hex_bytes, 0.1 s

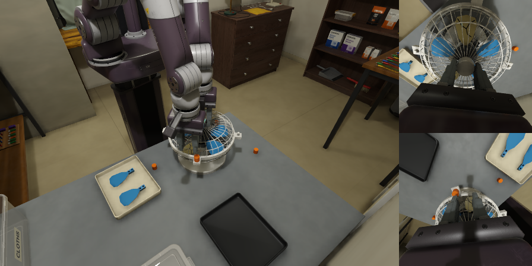R -41 456 440, -1 100 1, -98 -1 21, 32. L -2 456 558, 0 100 0, 99 0 -12, 41. Base. Camera 632, -1 68 74, 100 2 0

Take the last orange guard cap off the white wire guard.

81679F8168027FC7B7A917FF805802800800800AB8800800800
